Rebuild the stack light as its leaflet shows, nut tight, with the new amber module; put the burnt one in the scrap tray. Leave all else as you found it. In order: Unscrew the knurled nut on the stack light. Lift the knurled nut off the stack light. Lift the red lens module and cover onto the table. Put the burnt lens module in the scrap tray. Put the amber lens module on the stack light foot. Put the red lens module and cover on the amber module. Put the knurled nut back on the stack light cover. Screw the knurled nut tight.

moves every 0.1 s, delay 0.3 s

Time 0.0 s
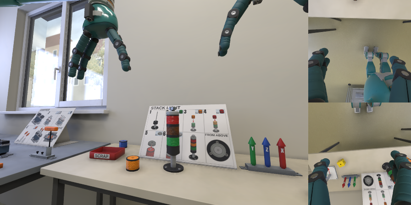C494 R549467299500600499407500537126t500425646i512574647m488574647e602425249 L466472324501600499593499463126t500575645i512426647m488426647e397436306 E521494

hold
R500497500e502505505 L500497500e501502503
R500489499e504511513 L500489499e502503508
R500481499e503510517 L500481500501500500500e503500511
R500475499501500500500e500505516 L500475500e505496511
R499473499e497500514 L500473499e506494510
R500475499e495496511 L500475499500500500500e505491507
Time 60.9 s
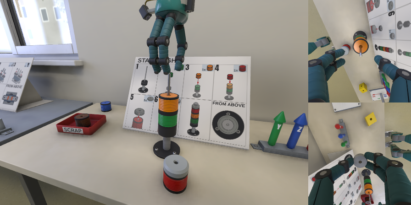C518 R578490305500600500456500410021t500480645i512518646m488518646e617442243 L509500326500600500559500581064t500541646i512460647m488461647e435450319 E517519

L504535465
L502539471
L501544478
L499546485
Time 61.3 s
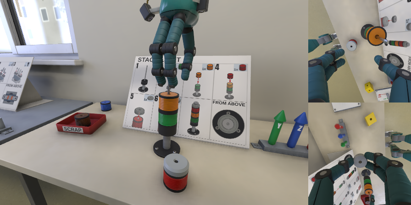C518 R578489305500600500456500410021t500480645i512518646m488518646e617442243 L510511310500600500559500581064t500541646i512460647m488461647e437453319 E517519

L498545490
L499537495
L500526498
L500514500
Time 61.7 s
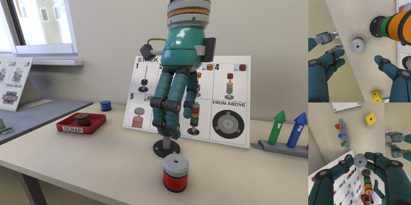C518 R578489305500600500456500410021t500480645i512518646m488518646e617442243 L510531303500600500559500581064t500541646i512460647m488461647e438464320 E517519

hold
hold
hold
L500508500t500499500i500501500m500501500
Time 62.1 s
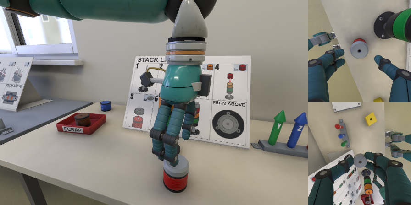C518 R578489305500600500456500410021t500480645i512518646m488518646e617442243 L510538302500600500559500581064t500541646i512460647m488461647e439468321 E517519

L500518500t500496500i500504500m500503500
L500524500i500503500
L500526501i500503500m500503500e502512499
L500524500t500495500i500505500m500505500e502510499
L500519500t500495500i500505500m500505500
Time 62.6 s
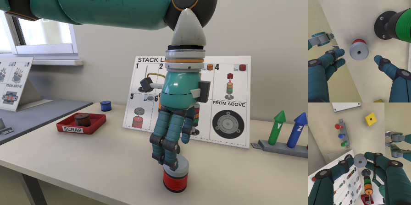C518 R578489305500600500456500410021t500480645i512518646m488518646e617442243 L510543302500600500559500581060t500539646i512462647m488462647e439472320 E517519

L500510500t500495500i500505500m500505500
Lt500495500i500505500m500505500
L500500500t500495500i500505500m500505500
Lt500499500i500501500m500501500
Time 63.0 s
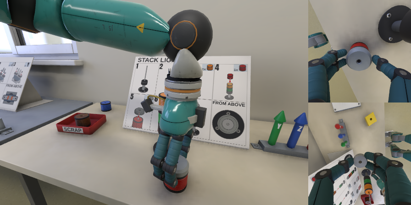C518 R578489305500600500456500410021t500480645i512518646m488518646e617442243 L510553302500600500559501581050t500533646i512467647m488467647e440476320 E517519

Lt500493498i500504499m500505499
Lt500487497i500509498m500509498
L500498500t500484495i500512497m500513497
Rt500513495m500492498 L500487500
L500473501t500484496i500513497m500513497
L499460504
L499451507
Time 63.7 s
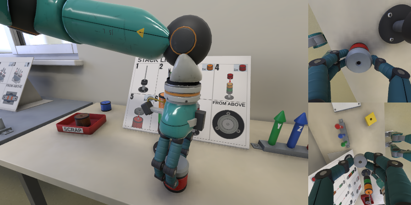C518 R578489305500600500456500410021t500480645i512518646m488518646e617442243 L510552302500600500559501581044t500530645i512469647m488469647e440475320 E517519

L499447510
L499446511
L499447512e496468497
L499447513
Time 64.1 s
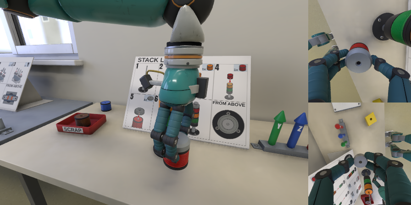C518 R578489305500600500456500410021t500481645i512518646m488519646e617442243 L510533305500600500559500581043t500530645i512470647m488469647e437464320 E517519

L499447513
L499448513
L499448516
L499453520
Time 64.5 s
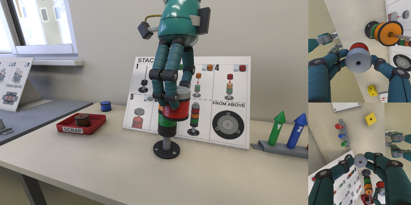C518 R578490305500600500456500410021t500481645i512518646m488519646e617442243 L509510310500600500559500581043t500530645i512470647m488469647e435451319 E517519

L498470531
L498490538
L498509529
L499517515
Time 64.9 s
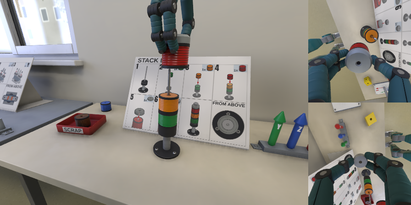C518 R578490305500600500456500410021t500481645i512518646m488519646e617442243 L509489318500600499559500581043t500530645i512470647m488469647e435443317 E517519

L500513505
hold
hold
L500500500501500500500
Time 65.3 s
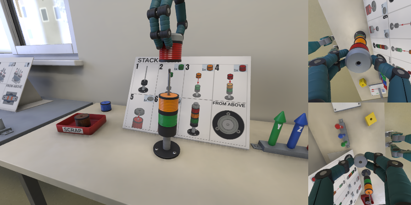C518 R577490305500600500456500410021t500481645i512518646m488519646e617442243 L508492329500600499559501581043t500530645i512470647m488469647e436446318 E517519

hold
hold
L500501500
L500503500
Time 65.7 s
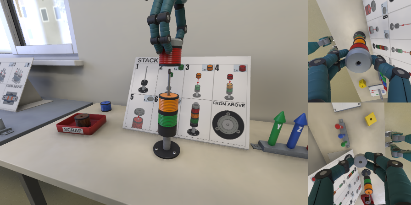C518 R577490305500600500456500410021t500481645i512518646m488519646e617442243 L508493329500600500559500581043t500530645i512470647m488469647e436446318 E517519

L500505500
L500505500
L500505500
L500506500
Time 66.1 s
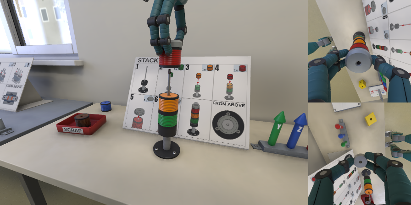C518 R578490305500600500456500410021t500481645i512518646m488519646e617442243 L508494329500600500559500581043t500530645i512470647m488469647e436447318 E517519

L500505500
hold
L500500500
hold
